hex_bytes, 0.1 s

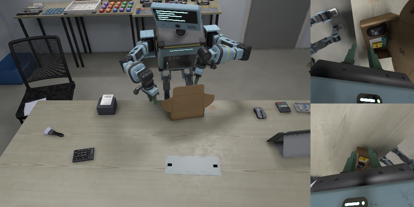R -74 963 1115, 14 99 7, -66 4 75, 34. L 217 963 1299, -18 98 2, -34 -5 -94, 34. Base. Camera 1169, -4 66 75, 100 6 0

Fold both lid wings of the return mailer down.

7837AD7D982A7E2915B148B08D67A57E97E871BB0B800800800
